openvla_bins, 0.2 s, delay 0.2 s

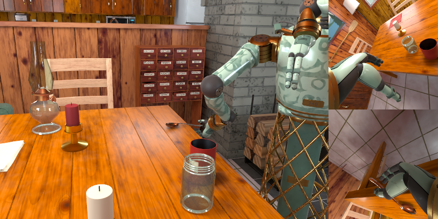R 152 71 1244, -44 -28 85, -24 95 19, 24, tips 13 22 104, 17 57 105, 3 58 106. L 324 -72 715, -2 95 30, 46 -26 85, 81, tips 13 10 103, 18 -89 104, 3 -89 105. Camera 429, 2 -95 -30

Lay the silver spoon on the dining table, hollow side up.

127 128 129 128 128 128 76 128 128 128 128 128 128 128 128 128 128 128 128 128 128 128 255 128 128 128 128 128 128 128 128 128
